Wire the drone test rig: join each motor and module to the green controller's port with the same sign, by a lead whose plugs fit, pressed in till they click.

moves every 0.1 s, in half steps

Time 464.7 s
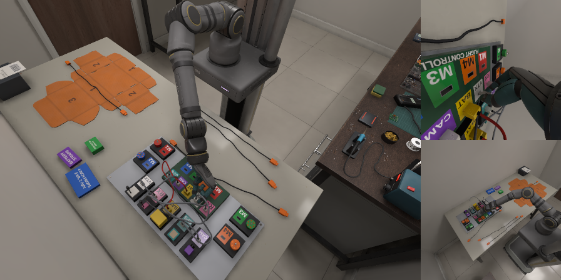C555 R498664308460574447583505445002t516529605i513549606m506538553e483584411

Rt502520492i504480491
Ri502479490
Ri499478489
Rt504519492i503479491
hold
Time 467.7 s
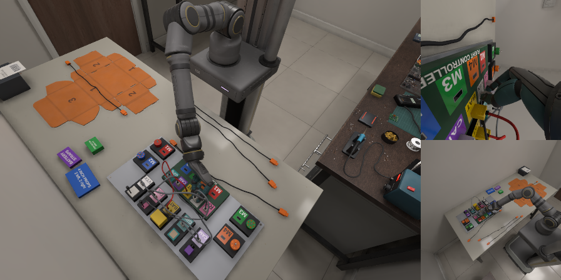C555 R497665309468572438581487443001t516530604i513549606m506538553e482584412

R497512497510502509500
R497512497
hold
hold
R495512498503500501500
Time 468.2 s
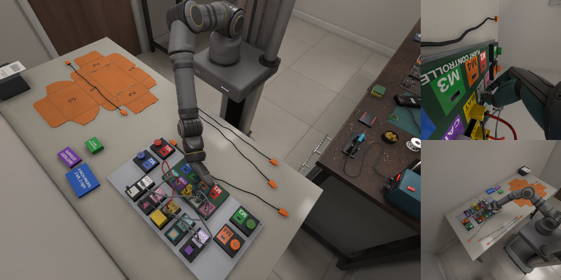C555 R498665309465573441581492442001t516530604i513549606m506538553e485583411

hold
hold
hold
R497510499503498503500
R499510498506498504500
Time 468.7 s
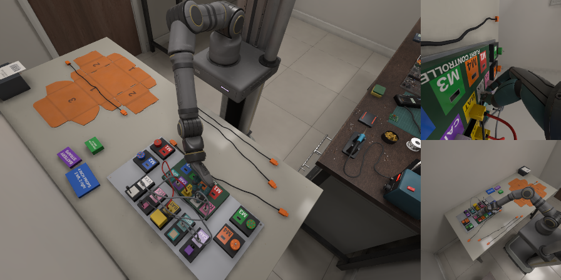C555 R498665309465573442581493442001t516530604i513549606m506538553e484583411

R501510497508496508500
R503508497508496508500
R503506497507496506500
R501502497t501520492i504479491
Rt500507498i501493498
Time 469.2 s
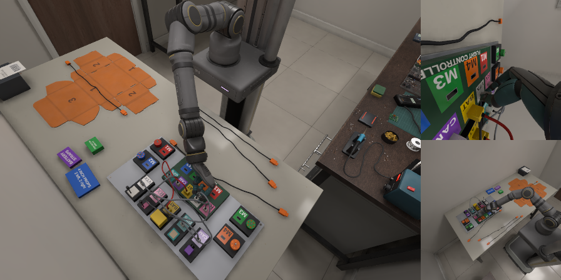C555 R498665309463574444583499444001t516530605i513549606m506538553e483584411

Rt500499500i500501500
Ri500501500
Rt501499500i500502500
Rt501499500i500502500
Rt500495499i499506499m500500501
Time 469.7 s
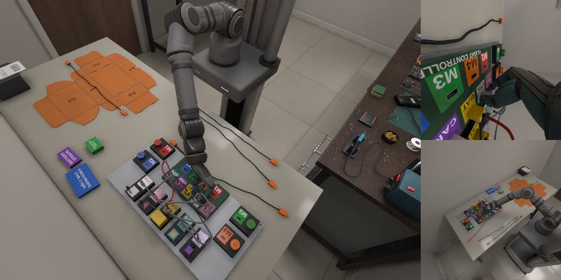C555 R498665309463574444583500444005t516527605i513551606m506538553e483584412

Rt498495499i499504499m500501503
Rm500500504
Rt498499500i500501500m499499506
R498498501m499499504
R498492501t498501501m500500503
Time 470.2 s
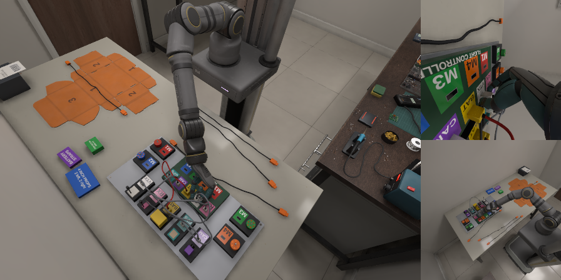C555 R498665309463574444583500444011t514523604i513556605m505537559e483584411

R498484501499500498500i500499500m500500502
R496476500494504492500t499501500m500500502
R496474500488506483500
R494476501486506482500m500500501
R496482502489502485500m500500501
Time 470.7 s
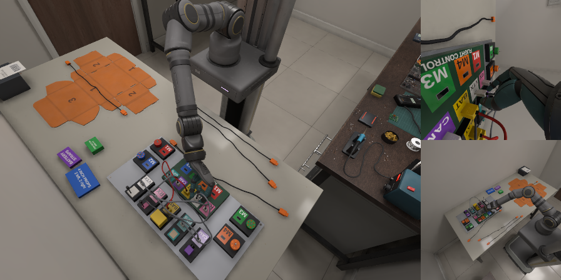C555 R498661308467574441581491442010t513524604i513555605m505537561e481583413

hold
Rm500500501
R498498501
hold
hold
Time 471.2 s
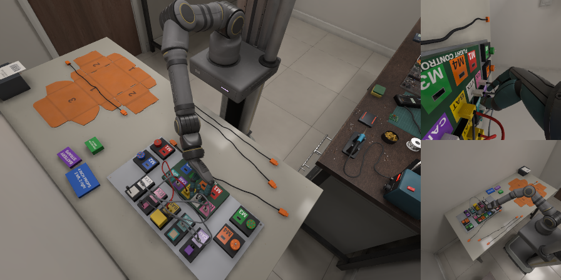C555 R498660308469574440581487443009t513524604i513555605m505537562e479584415

hold
R500498500t500502500i500497500
R502498499t500504500i500495500
Rt500504500
Rt500504500i501495500
R500502500t500504500i501495500
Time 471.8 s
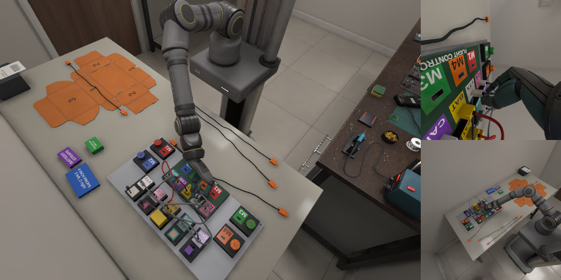C555 R498660308469573440581487443003t513528604i513550605m505537562e479584415

R498506501t500504500i501495500
R496510502t500504500i501495500
R495512504497498499500t500504500i500495499
R492514506t501505500i501494499
R492516506498496496500i501494498
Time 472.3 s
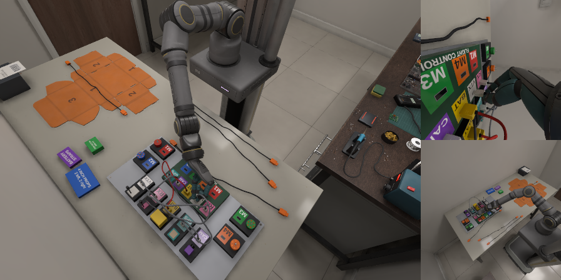C555 R497661308470573438581486444000t511532605i514546606m505537562e479585415

R492518506t502506500
R492520506500498496500t502506500i501493498
R492522506499498498500t502507499i501494498
R493524503
R496526502502498499500t503507498i502491497
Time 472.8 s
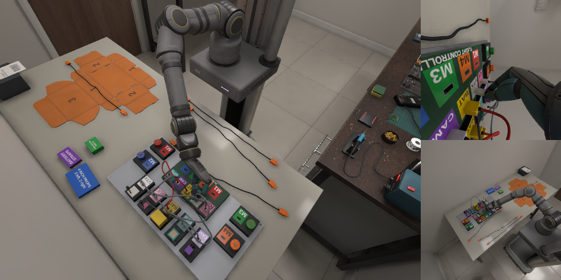C555 R496662309472572436582483446000t510537605i513547606m505537562e474590417

R496528502502498499500t504515495i503482494m500500498e482542508
R498530501t505522491i505474489m500500497e485538506
R496526502502498499500t505523490i505472487
R494528502m500500497e501516497
R493528503504500498500e505502496
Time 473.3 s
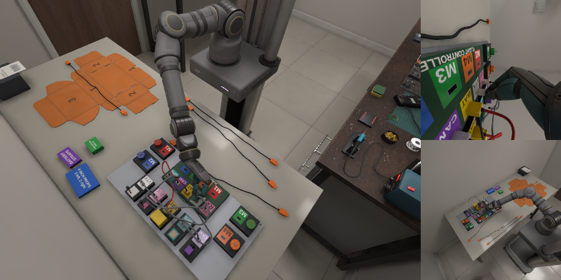C555 R496663309474571435583481447000t509539604i513547607m505537559e471595419

R494528502m500500497e509496492
Re506504493
Rm500500497
hold
hold
R498512501m500500498
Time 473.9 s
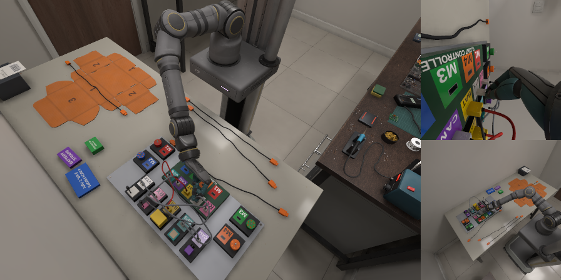C555 R496663309475571434583480447000t509539604i513548607m505538556e472594418

R500500500
R500496500t505515494i504479491m500499500
Rt504499499i501494497m500498503
Rt504488500i500504499m500498506
Rt504486500i500506499m500499506
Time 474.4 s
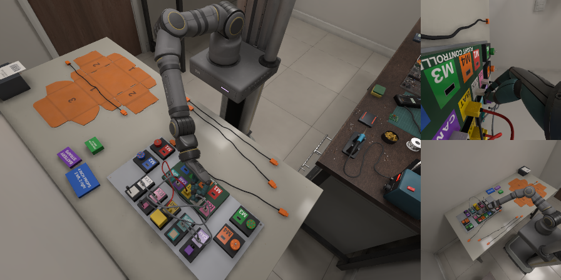C555 R496662308474572436582482446000t511534604i513548606m505536560e473593418

Rt504486500i499507499
Rt503489499i499505499
Rt500497500i499502500
R501498502t499501501i500500501
R501494506t499503501
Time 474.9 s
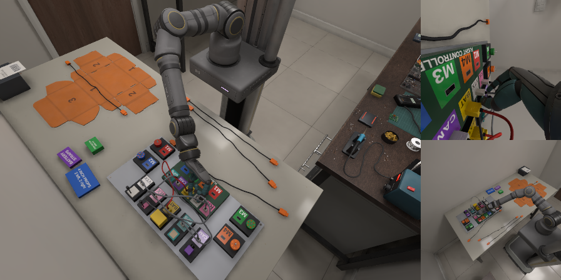C555 R497662309474572436582482446008t513524604i513554605m505536562e473592418

R502488510500498500500i500499500
R505482517e502468510
R510474528501496497500e507452510
R521456550502494495500e507428525
R530442570505492491500e501418543
